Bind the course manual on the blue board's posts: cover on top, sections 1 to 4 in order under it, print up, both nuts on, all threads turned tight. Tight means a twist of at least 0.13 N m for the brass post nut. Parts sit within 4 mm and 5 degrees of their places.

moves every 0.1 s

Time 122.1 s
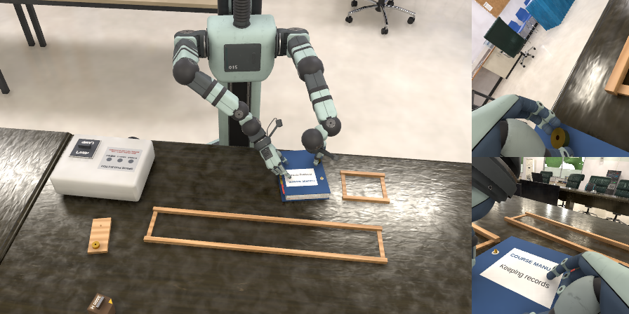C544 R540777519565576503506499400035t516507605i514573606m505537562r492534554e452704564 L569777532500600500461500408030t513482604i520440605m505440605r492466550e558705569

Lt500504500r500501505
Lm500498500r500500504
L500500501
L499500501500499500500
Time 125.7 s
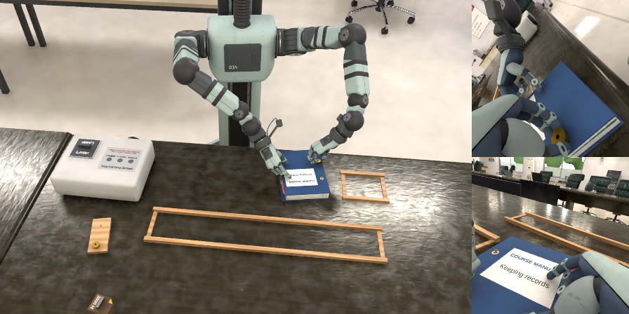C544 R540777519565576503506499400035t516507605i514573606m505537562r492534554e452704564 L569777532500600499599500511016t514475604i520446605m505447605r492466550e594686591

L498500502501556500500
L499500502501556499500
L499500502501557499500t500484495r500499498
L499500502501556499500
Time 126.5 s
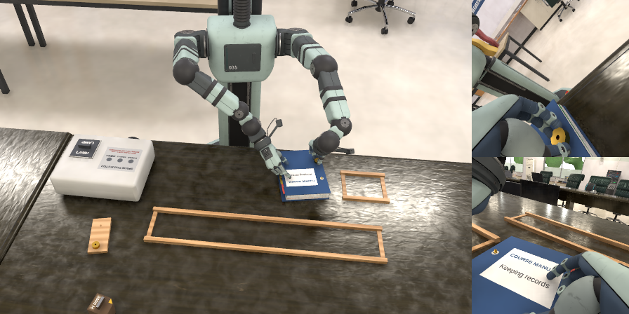C544 R540777519565576503506499400035t516507605i514573606m505537562r492534554e452704564 L569777532500600499502499400016t513475604i520446605m505447605r491465547e569704571

L500500501501546499500t500496499i500502499m500501499r500499500
L500500501501534500500t500501500i500499500m500499500r501501500
L500500502500518500500
L500500501500506500500t500501500i500499500m500499500
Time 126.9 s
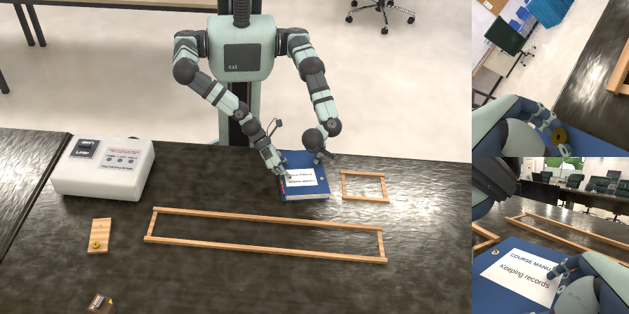C544 R540777519565576503507499400035t516507605i514573606m505537562r492534554e452704564 L569777532500600500461500408019t513477605i520445605m505446605r492465547e559705569

L500500501m500499500
Lt500502500i500497500m500496500
Lt499507500i500494500m500492500r500500502
Lt499508500i500493500m500492500r500501505
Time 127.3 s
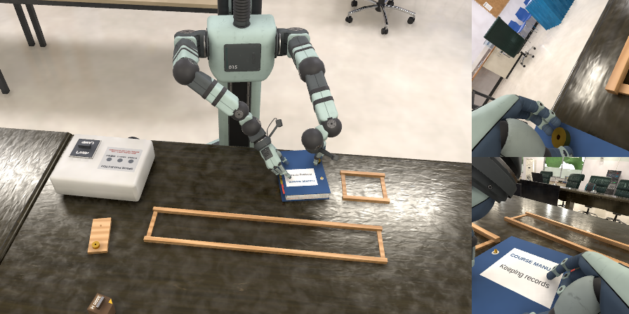C544 R540777519565576503507499400035t516507605i514573606m505537562r492534554e452704564 L569777532500600500461500408028t513481605i520440605m505440605r492465548e559705569

Lt500505500r499500506
Lt500502500r500501505
Lm501499500r500500503
L501500501i499500500r500500502
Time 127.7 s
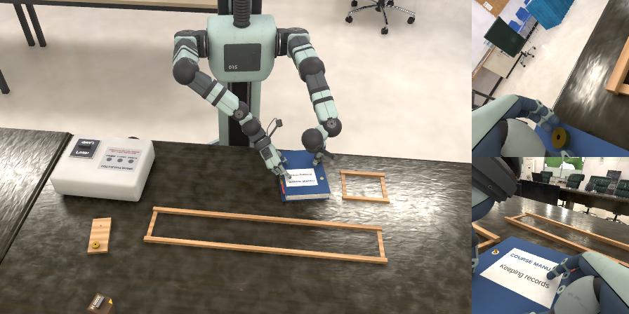C544 R540777519565576503507499400035t516507605i514573606m505537562r492534554e452704564 L569777532500600500461500408035t513485605i520437605m505437605r492466554e559705569

L501501501500495500500
L501501501500484500500
L500500501500469500500
L500499501499456500500
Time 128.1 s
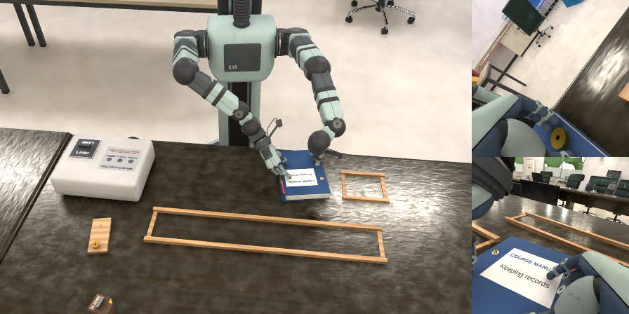C544 R540777519565576503507499400035t516507605i514573606m505537562r492534554e452704564 L569777532500600500493500400035t513485605i520437605m506437605r492466555e564705570

L500499501500448500500
L500500501500446500500
L500500501499445501500
L500499500499445501500
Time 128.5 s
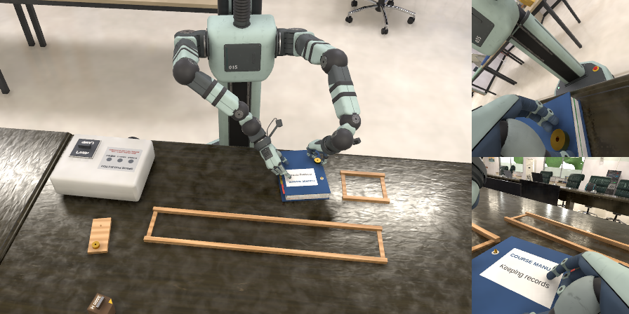C544 R540777519565576503507499400035t516507605i514573606m505537562r492534554e452704564 L569777532500600500567500426035t513485605i520437605m506437605r492466555e578701575

L500499500500446500500
L500500500500446500500
L500500501499446500500t500496500i500503500m500502500
L500499501499446501500t500493500i500506500m500506500
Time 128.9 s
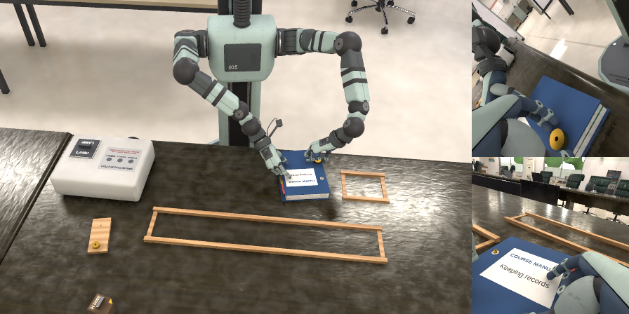C544 R540777519565576503507499400035t516507605i514573606m505537562r492534554e452704564 L569777532501600500600499497032t513483605i520438605m506438605r492466555e590690585

L500499500499450501500t500490500i500509500m500509500e521480528
L500500499499460500500t500489500i500510500m500511500
L500500499500478500500t500498499i500501500m499500500
L500500500500504500500t501494498i500501499m499502499r500500499
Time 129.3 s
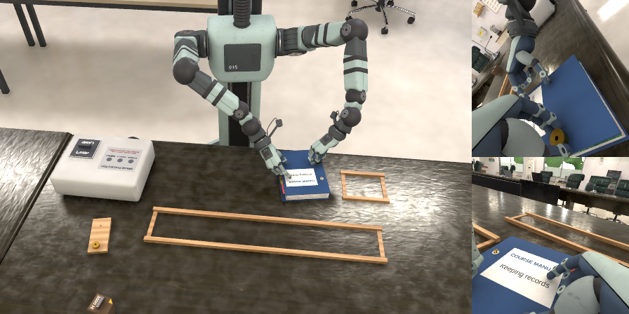C544 R540777519565576503507499400035t516507605i514573606m505537562r492534554e452704564 L569777532500600500591500542019t512476605i520445605m505443606r492466555e596683594

L500500500500527500500t502488496i499503498m499505497r500500497
L499500499500544500500t501485495i499506498m500508497
L499500500500553500500t500487496
L498500500500555500500t499487496i499507499m500507498r500500498
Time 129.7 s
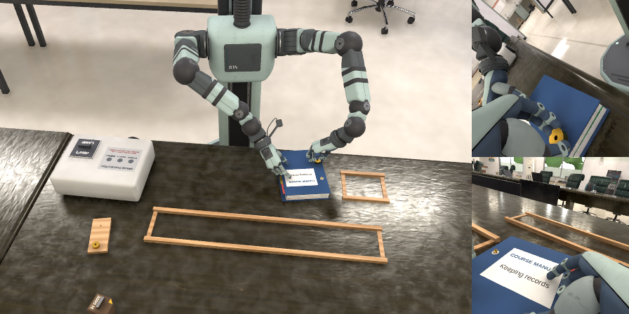C544 R540777519565576503507499400035t516507605i514573606m505537562r492534554e452704564 L570777532500600500598500479015t515473604i519446604m505445604r492466552e590690586

L498500500500556499500t498487496r500500498
L498500501500555499500r500500498
L498500501500555500500t498486495r500500498
L498500501500555500500e466519482
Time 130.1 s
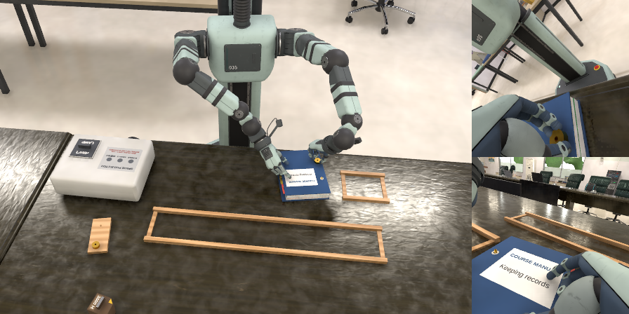C544 R540777519565576503506499400035t516507605i514573606m505537562r492534554e452704564 L570777532500600499552500415015t515474604i519448605m505446605r492466549e579701575

L498500501500556500500i500504498r500499498
L498500501501556499500
L498500501501551499500t498491498i500502499m500503499
L498500501501541499500t499499500i500500501m501500500r500501501
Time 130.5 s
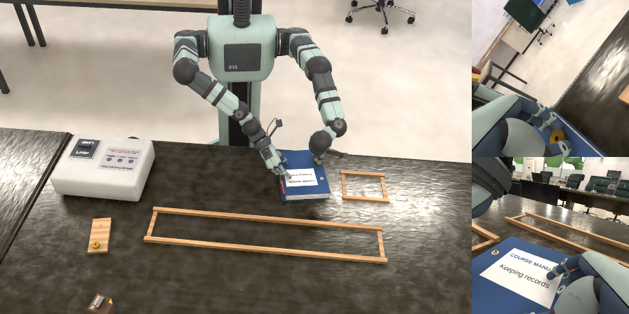C544 R540777519565576503506499400035t516507605i514573606m505537562r492534554e452704564 L570777532500600500480500402015t516475604i520447605m505446604r492465548e564705570

L498500502500528500500t499501500m500499500
L498500502500514500500i499500500m500499500
L499500501t498500500i499499500m500498500
Lt498500499m500498500
